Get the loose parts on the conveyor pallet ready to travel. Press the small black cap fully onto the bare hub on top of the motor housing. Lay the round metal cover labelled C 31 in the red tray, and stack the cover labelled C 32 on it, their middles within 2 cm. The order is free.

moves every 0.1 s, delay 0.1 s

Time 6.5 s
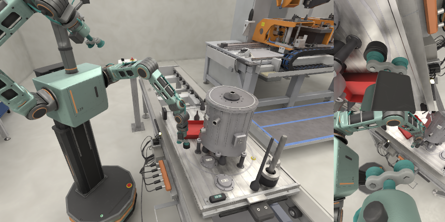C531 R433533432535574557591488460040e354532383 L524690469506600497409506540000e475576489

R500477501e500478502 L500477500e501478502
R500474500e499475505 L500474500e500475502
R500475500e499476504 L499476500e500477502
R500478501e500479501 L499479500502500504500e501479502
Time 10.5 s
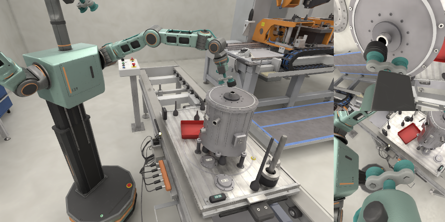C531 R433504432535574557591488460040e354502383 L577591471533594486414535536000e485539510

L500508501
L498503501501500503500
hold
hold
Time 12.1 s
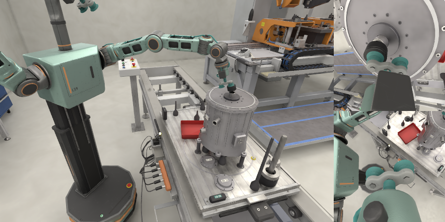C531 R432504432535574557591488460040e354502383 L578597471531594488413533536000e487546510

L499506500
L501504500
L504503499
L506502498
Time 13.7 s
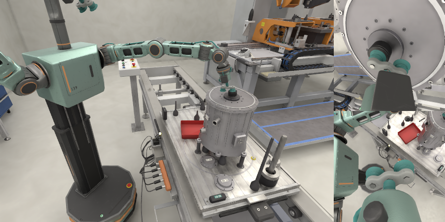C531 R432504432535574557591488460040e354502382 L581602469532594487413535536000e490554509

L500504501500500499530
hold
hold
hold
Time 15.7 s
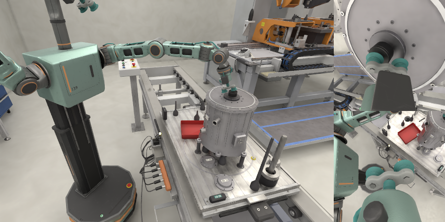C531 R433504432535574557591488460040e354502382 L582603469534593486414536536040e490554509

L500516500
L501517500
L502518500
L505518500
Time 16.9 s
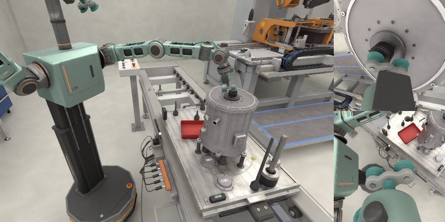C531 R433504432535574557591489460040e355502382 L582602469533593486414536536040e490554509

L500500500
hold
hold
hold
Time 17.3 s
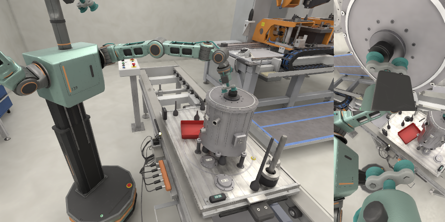C531 R433504432535574557591488460040e354502382 L582602469533593486414536536040e490554509

L500501500
L498506501
L497513501
L499515500
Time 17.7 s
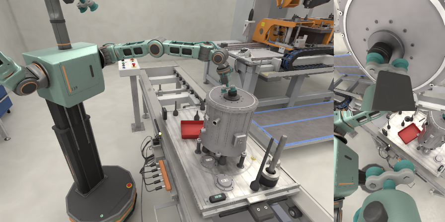C531 R432504432535574557591488460040e354502382 L581603469534593486414536536040e489553509

L500516500
L501516500
L503517500
L504517500
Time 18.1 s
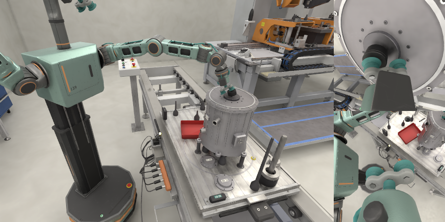C531 R431503432535574557591488460040e354502382 L580605469535593486414538536040e489552509

hold
hold
hold
L503512500
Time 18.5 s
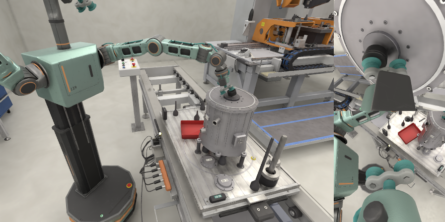C531 R431504432535574557591488460040e354502382 L580605469535593485415538536040e489551509

L503507500500499501500
L504506499500499499500
L506506499500500498500
L506507498499500498500
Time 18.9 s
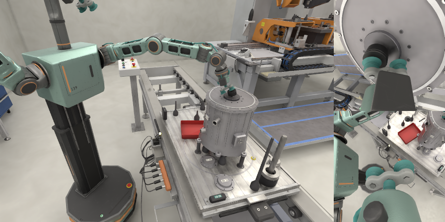C531 R432504432535574557591488460040e354502382 L581605469536592486415539535040e488549509

L507509497
L507511497
L506514498500500500500
L505516498
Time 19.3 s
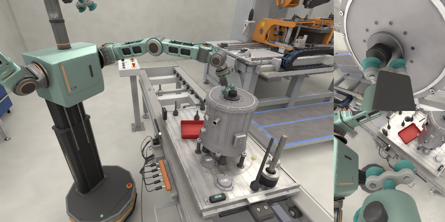C531 R431504432535574557591488460040e354502382 L582605469538591484416542534040e489551509

L505518498
hold
hold
hold
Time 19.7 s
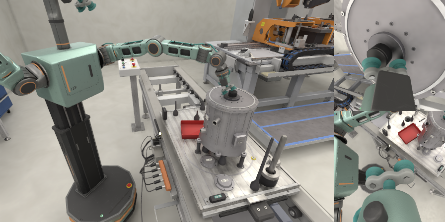C531 R431503432535574557591488460040e354502382 L582605468539591484416542534040e489552509

L502511500
L499504501
L497496502
L496487502
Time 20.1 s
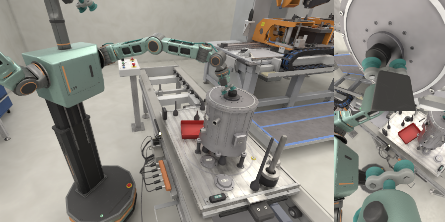C531 R432504432535574557591488460040e354502382 L581604469538591484416541534040e488549509

L495482502
L495482501
L497489501
L500496500
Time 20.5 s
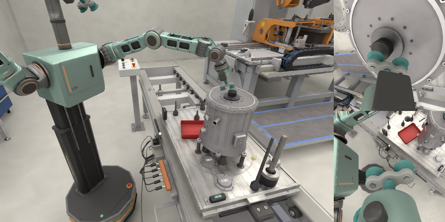C531 R432504432535574557591488460040e354502382 L580598469538591484416541534040e486542509

hold
L501501500
hold
hold
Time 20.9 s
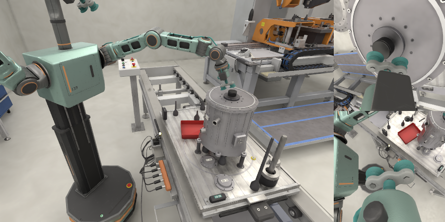C531 R433504432535574557591489460040e354502382 L580598469538591485415541534040e486541509

L500498500
hold
L501500500
hold
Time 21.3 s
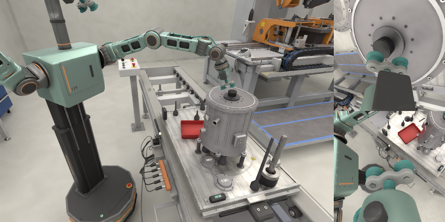C531 R432504432535574557591488460040e354502382 L580597470538591485415541534040e486542509

hold
hold
L502507498
L504514497500501500500
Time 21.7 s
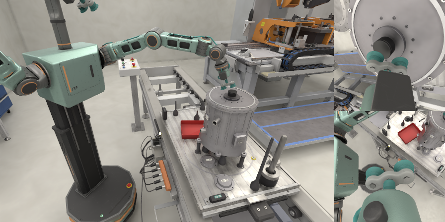C531 R433504432535574557591488460040e354502382 L580597469538591484415541534040e486542509

L505516498
L504512499
L502509499
L501507499
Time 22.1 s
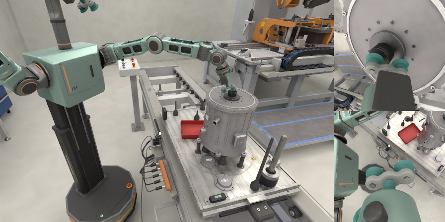C531 R433504432535574557591488460040e354502382 L582603469537591484416541535040e488548509

L501510499
L503512499
L504513499
L504515500
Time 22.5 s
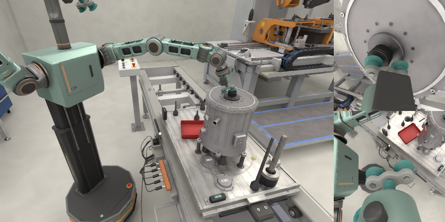C531 R431504432535574557591488460040e354502382 L582604468538591484416541535040e489550509

L504515499
hold
hold
L503508500
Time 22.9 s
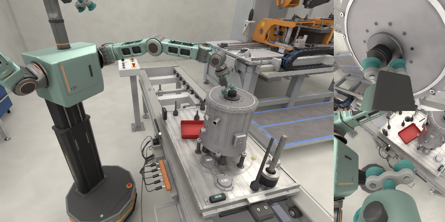C531 R431504432535574557591488460040e354502382 L582605468539591484416542535040e489551509

L500502502
L497496502
L495489503
L495483502
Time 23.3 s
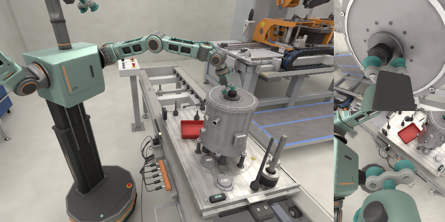C531 R433504431535574557591489460040e354502382 L581603469538591484416541535040e487546509

L497481501
L499487500
hold
L501500500
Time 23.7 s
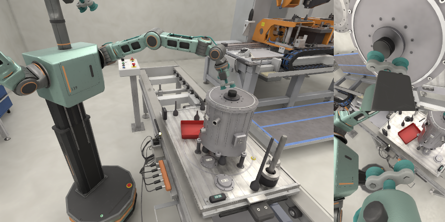C531 R432504432535574557591488460040e354502382 L580597469538591484416541535040e486542509

hold
L499499503
L492498516499500497500
L484497532498499494500
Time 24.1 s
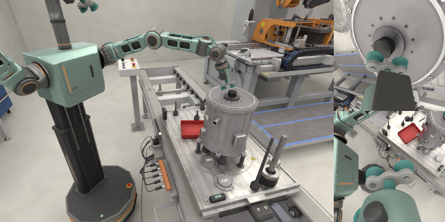C531 R433504432535574557591489460040e354502382 L580597470538591484416541535040e486542509

L478496541501499500500
L477496542505499508500
L480498542506499513500
L482500541507499514500
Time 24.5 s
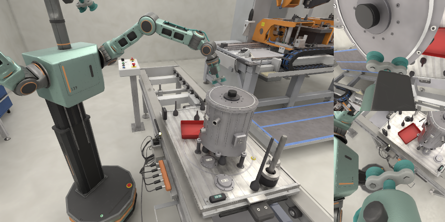C531 R432504432535574557591488460040e354502382 L571595487536593487414538535040e479525514

L481499541506499514500
L480498541506500514500
L480497540505500514500
L481497538504499513500
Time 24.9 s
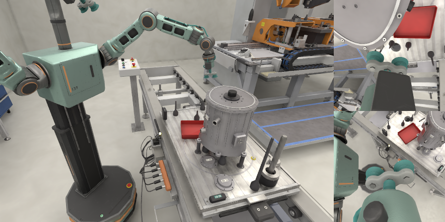C531 R433504432535574557591489460040e354502382 L562594508515599496408515537040e478519523

L483498534503500512500
L486499529502500511500
L492500517502500507500
L497500506
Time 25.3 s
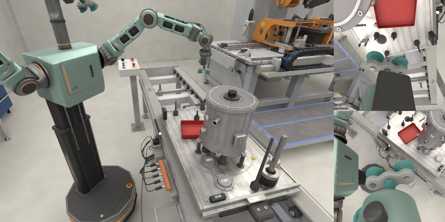C531 R433504432535574557591488460040e354502382 L557594519501600499407501536040e478518528

hold
hold
hold
hold
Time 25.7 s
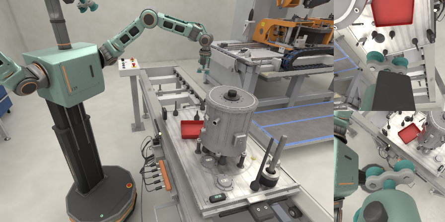C531 R432504432535574557591488460040e354502382 L556594519500600500407500537040e479518529

L501501501
hold
hold
hold
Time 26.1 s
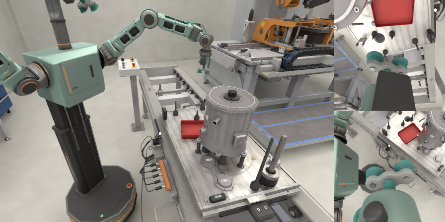C531 R433504432535574557591488460040e354502382 L557594520500600500407500537040e479518529

L500500500
R500501500 L500501500
R500504500e500504500 L500504500e499503504
R500508500e500508501 L500508500e499507504
R500511500e500511501 L500511500e500511501
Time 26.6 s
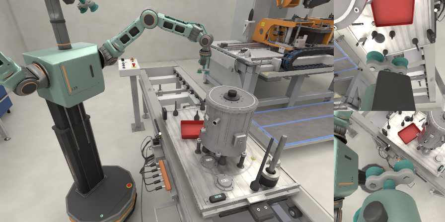C531 R433505432535574557591488460040e354503382 L557595520500600500407500537040e479519529

R500513500e500514500 L500514500e500514500
R500517500e500517500 L500517500e500517500
R500520500e500520499 L500520500e500520500
R500523500e500522498 L500522500e501521499
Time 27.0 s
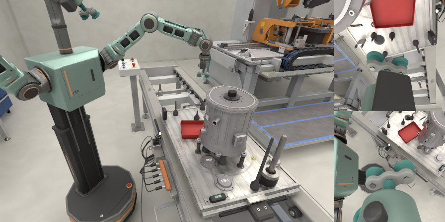C531 R433511432535574557591488460040e354509382 L557601520500600500407500537040e479525530

R500526500e500524495 L499525500e501522499
R499524500e500523497 L499524500e501522500
R499521499e500522499 L500522500e500522500
R500519500e500520501 L500520500e500521500
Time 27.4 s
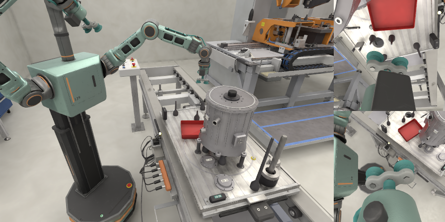C531 R433522432535574557591489460040e355519381 L556612520500600500407500537040e479534529

R500520501e500520501 L500519500e500520500
R500520501e500520500 L500520500e500521500
R500521500e500521500 L500520500e500521500
R500521499e500521500 L500521500e500521500
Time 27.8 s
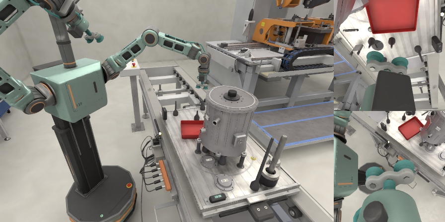C531 R433530432535574557591488460040e355528381 L557620520500600500407500537040e479543529

R499522499e500522499 L500521500e500521500
R499520500e500521500 L500521500e500521501
R500521500e500521500 L500521500e500521500
R500520501e500520500 L500520500e500521500
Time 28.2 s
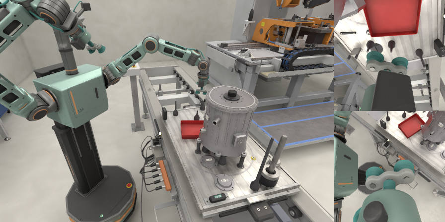C531 R433540432535574557591489460040e355537380 L557630520500600500407500537040e479553529

R500520500e500520501 L500520500e500520500
R500519500e500520501 L500519500e500520500
R499521500e500521499 L499521500e500521500
R499521500e500521500 L499521500e500521500
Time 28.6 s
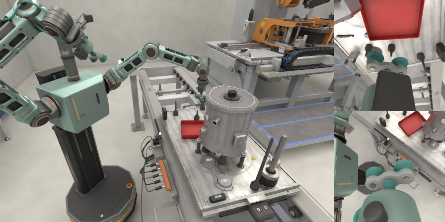C531 R433549432535574557591488460040e355546381 L557639520500600500407500537040e479562529

R500520500e500520501 L500520500e500521500
R500521500e500521500 L500521500e500521500
R500521500e500521500 L500521500e500521500
R500520500e500520501 L500519500e500521500
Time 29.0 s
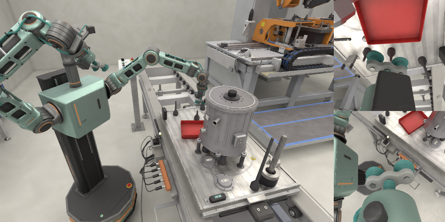C531 R433558432535574557591488460040e355556381 L557648520500600500407500537040e479571529

R500520500e500520500 L500520500e500521500
R500520500e500520500 L500521500e500521500
R500521500e500521499 L500521500e500521500
R500520500e500520500 L500520500e500520501
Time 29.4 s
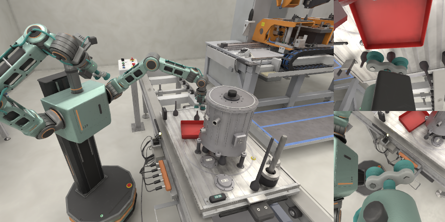C531 R433567432535574557591488460040e355564381 L557657520500600500407500537040e479580529

R499520500e500520500 L499520500e500520500
R499521500e500521500 L499521500e500521500
R500521500e500521500 L500521500e500522500
R500520500e500520501 L500520500e500521501
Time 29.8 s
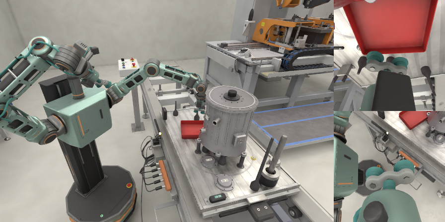C531 R432576432535574557591488460040e355574381 L556666520500600500407500537040e479589529

R500521500e500521500 L500521500e500521500
R500521500e500521500 L500521500e500521500
R500521500e500521500 L500520500e500521500
R500521500e500521500 L500520500e500521500
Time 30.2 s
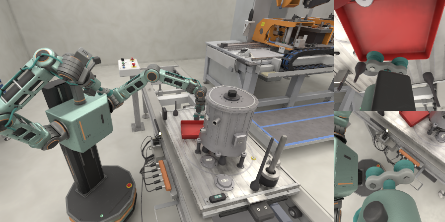C531 R433585432535574557591488460040e355583381 L557675520500600500407500537040e479598529

R500520500e500521500 L500520500e500521500
R499520500e500520500 L500520500e500521500
R499520500e500520501 L500520500e500521500
R500518500e500519502 L499519500e499520500
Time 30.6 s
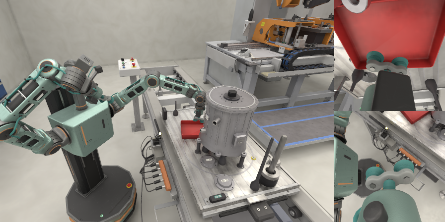C531 R433594432535574557591488460040e355592381 L557684520500600500407500537040e479607529

R500515501e499517505 L499516500e499519501
R500512501e499513504 L500512500e499515501
R500509500e500509501 L500508500e500510501
R500506500e500506499 L500505500e500506500
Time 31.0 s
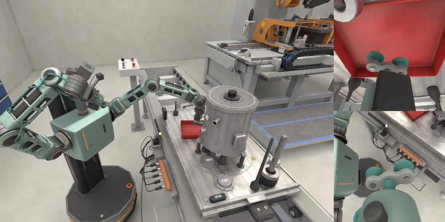C531 R433601432535574557591488460040e354599382 L557691520500600500407500537040e479615530

Re500503499 Le501503500
hold
hold
hold
